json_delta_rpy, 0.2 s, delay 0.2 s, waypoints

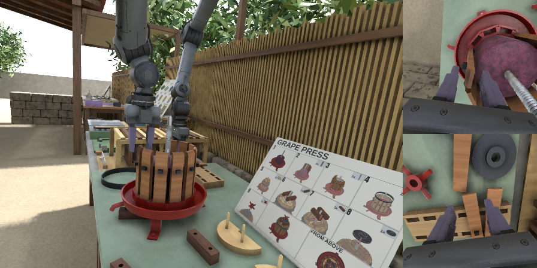R 167 -365 111, 0 0 -100, 40 -92 0, 53. L 300 18 222, 1 0 -100, -94 -34 -1, 40. Base. Camera 228 695 396, -15 -97 -18, -99 14 9

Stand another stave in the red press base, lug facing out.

{"right": {"position": {"x": -15.0, "y": -4.5, "z": -25.9}, "rotation": {"roll": 0.1, "pitch": -0.1, "yaw": 0.2}}, "left": {"position": {"x": -0.5, "y": -3.9, "z": 53.4}, "rotation": {"roll": -3.4, "pitch": 0.9, "yaw": 10.5}}}
